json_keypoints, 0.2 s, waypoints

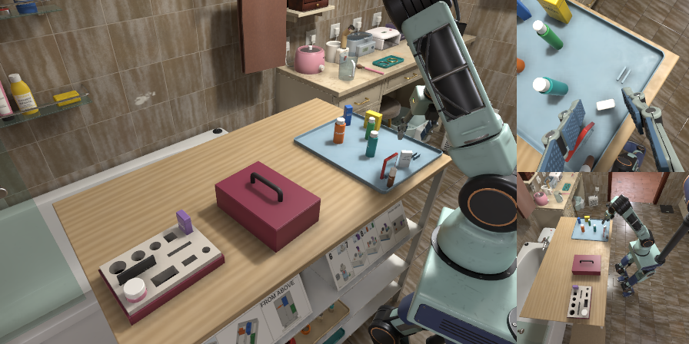R 238 -454 134, 19 -35 -92, -89 -46 -1, 60. Base. Camera 126 610 706, 44 -67 -60, -85 -53 -3
{"arm": {"points": [215.6, -411.7, 243.5, 273.8, -435.5, 133.7, 203.1, -472.4, 133.3]}, "base": [0.0, 0.0, 0.000]}

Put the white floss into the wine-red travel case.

{"arm": {"points": [216.2, -410.5, 229.5, 274.2, -434.8, 119.7, 203.2, -471.1, 119.3]}}
